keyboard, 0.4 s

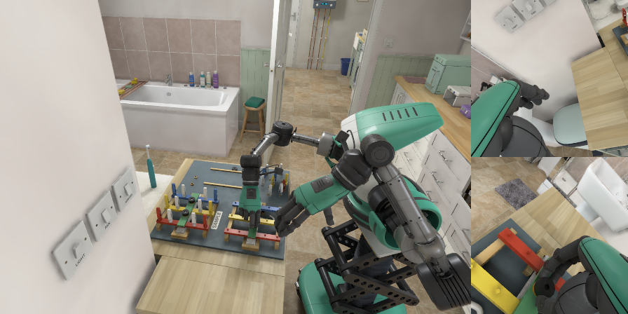R 71 759 762, 0 100 0, -2 0 -100, 19, tips 14 27 124, 24 61 125, 6 62 125, -10 42 56, -22 42 51. L 158 466 465, 0 100 0, 100 0 9, 96, tips 15 12 123, 21 -106 124, 4 -106 125, -13 -107 122, -28 -104 102. Base. Camera 831, 0 53 85, 100 -1 0

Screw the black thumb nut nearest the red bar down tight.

R> e14 x14 thumb 1 1 1 ring 0 1 -1
